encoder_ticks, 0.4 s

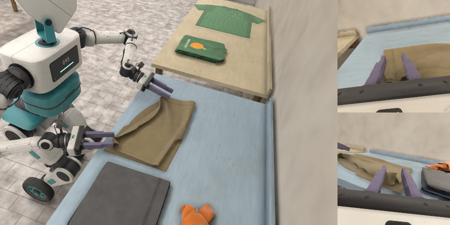R joints -25 33 -2 136 -165 10 -166, 466 -196 849, 92 38 7, 38 -93 0, 45. L joints 78 53 -93 125 2 -72 92, 603 198 869, 96 1 -28, 1 -100 1, 45. Torso joints 197. Base. Camera 819 -833 1668, -14 73 -66, 95 30 12
1758,2421,2029,3596,172,2160,158,45,2934,2647,990,3467,2066,1225,3092,45,197,0,0,2048

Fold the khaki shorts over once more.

1695,2437,2068,3632,178,2154,165,45,2936,2662,995,3507,2080,1200,3082,45,197,0,0,2048
